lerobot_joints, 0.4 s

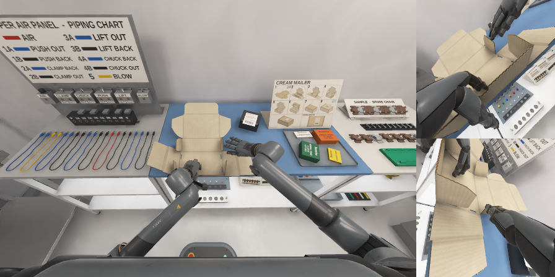R joints 6 42 -32 114 25 -50 -9, 541 -179 912, 29 -17 -94, 66 75 7, 28, tips 58 103 74, 33 143 96, 6 153 101, -22 145 97. L joints -6 20 -44 116 -14 -65 42, 441 60 876, 4 -4 -100, -99 15 -4, 75, tips 17 -8 126, 28 -95 126, 6 -105 123, -17 -100 121. Torso joints 763. Base. Head 0 49. Camera 125 -1 1515, 66 0 -75, 0 -100 0
{"right_j1.pos": 5.7, "right_j2.pos": 41.8, "right_j3.pos": -32.5, "right_j4.pos": 114.5, "right_j5.pos": 24.6, "right_j6.pos": -50.5, "right_j7.pos": -8.6, "right_grip.pos": 30, "right_thumb_x.pos": 58.2, "right_thumb_y.pos": 103.0, "right_thumb_z.pos": 74.4, "right_index_x.pos": 33.3, "right_index_y.pos": 142.7, "right_index_z.pos": 96.0, "right_middle_x.pos": 5.6, "right_middle_y.pos": 153.0, "right_middle_z.pos": 101.1, "right_ring_x.pos": -21.9, "right_ring_y.pos": 144.6, "right_ring_z.pos": 96.6, "left_j1.pos": -6.4, "left_j2.pos": 20.2, "left_j3.pos": -44.3, "left_j4.pos": 115.9, "left_j5.pos": -13.6, "left_j6.pos": -65.0, "left_j7.pos": 42.0, "left_grip.pos": 78, "left_thumb_x.pos": 16.9, "left_thumb_y.pos": -8.1, "left_thumb_z.pos": 126.3, "left_index_x.pos": 27.9, "left_index_y.pos": -94.8, "left_index_z.pos": 126.3, "left_middle_x.pos": 5.6, "left_middle_y.pos": -104.8, "left_middle_z.pos": 123.5, "left_ring_x.pos": -17.3, "left_ring_y.pos": -100.0, "left_ring_z.pos": 121.5, "t1.pos": 762.7, "forward.pos": 0.0, "left.pos": 0.0, "turn_left.pos": 0.0, "pan.pos": -0.1, "tilt.pos": 48.6}

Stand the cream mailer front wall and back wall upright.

{"right_j1.pos": 11.0, "right_j2.pos": 46.1, "right_j3.pos": -28.5, "right_j4.pos": 108.2, "right_j5.pos": 56.4, "right_j6.pos": -48.0, "right_j7.pos": -17.4, "right_grip.pos": 30, "right_thumb_x.pos": 57.8, "right_thumb_y.pos": 103.1, "right_thumb_z.pos": 74.4, "right_index_x.pos": 33.3, "right_index_y.pos": 142.8, "right_index_z.pos": 95.9, "right_middle_x.pos": 5.6, "right_middle_y.pos": 153.1, "right_middle_z.pos": 100.9, "right_ring_x.pos": -21.9, "right_ring_y.pos": 143.9, "right_ring_z.pos": 97.3, "left_j1.pos": -2.2, "left_j2.pos": 18.5, "left_j3.pos": -42.9, "left_j4.pos": 113.6, "left_j5.pos": -5.8, "left_j6.pos": -71.9, "left_j7.pos": 39.1, "left_grip.pos": 43, "left_thumb_x.pos": 17.7, "left_thumb_y.pos": -27.0, "left_thumb_z.pos": 125.5, "left_index_x.pos": 26.6, "left_index_y.pos": -77.7, "left_index_z.pos": 125.4, "left_middle_x.pos": 5.6, "left_middle_y.pos": -90.4, "left_middle_z.pos": 124.8, "left_ring_x.pos": -17.1, "left_ring_y.pos": -93.3, "left_ring_z.pos": 121.4, "t1.pos": 762.0, "forward.pos": 0.0, "left.pos": 0.0, "turn_left.pos": 0.0, "pan.pos": -0.1, "tilt.pos": 48.6}
